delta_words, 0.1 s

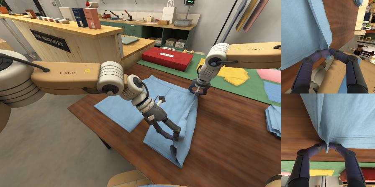R 364 433 455, 22 93 31, -82 0 57, 3, tips 0 -12 143, 0 7 141. L 118 350 133, 64 64 -43, 53 -77 -36, 0, tips 0 11 143, 0 -5 142. Base. Camera 1247, 0 69 72, 100 0 0

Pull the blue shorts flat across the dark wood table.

R left 2 down 1 away 1 open 13t500493503i500510504 L right 0t500475485i500532478 B500500500
